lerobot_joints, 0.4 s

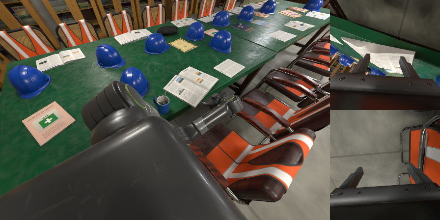R joints 22 33 93 34 -114 8, 505 -393 49, 0 0 -100, 0 100 0, 110. L joints 27 -6 88 -48 -95 89, 591 291 74, 30 67 -68, -94 8 -34, 72. Torso joints 679. Camera 97 59 620, 33 48 -81, 83 -56 0
{"right_j1.pos": 22.2, "right_j2.pos": 32.7, "right_j3.pos": 93.1, "right_j4.pos": 34.4, "right_j5.pos": -113.9, "right_j6.pos": 7.5, "right_grip.pos": 100, "left_j1.pos": 27.0, "left_j2.pos": -5.6, "left_j3.pos": 88.4, "left_j4.pos": -48.3, "left_j5.pos": -95.0, "left_j6.pos": 88.7, "left_grip.pos": 66, "t1.pos": 679.2}

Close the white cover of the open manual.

{"right_j1.pos": 22.5, "right_j2.pos": 33.0, "right_j3.pos": 93.4, "right_j4.pos": 34.9, "right_j5.pos": -114.5, "right_j6.pos": 7.9, "right_grip.pos": 100, "left_j1.pos": 27.4, "left_j2.pos": -5.6, "left_j3.pos": 89.0, "left_j4.pos": -48.4, "left_j5.pos": -95.7, "left_j6.pos": 88.1, "left_grip.pos": 66, "t1.pos": 636.2}
